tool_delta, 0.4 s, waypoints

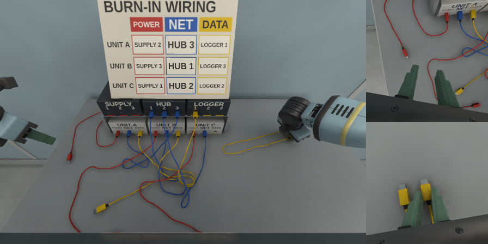R 464 525 391, 49 86 15, 28 1 -96, 16. L -383 342 249, 10 95 30, 94 1 -34, 30. Base. Head 0 48. Camera 545, 0 74 67, 100 0 0

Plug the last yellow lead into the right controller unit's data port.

R496487337523499460484 L499500500 B500500500
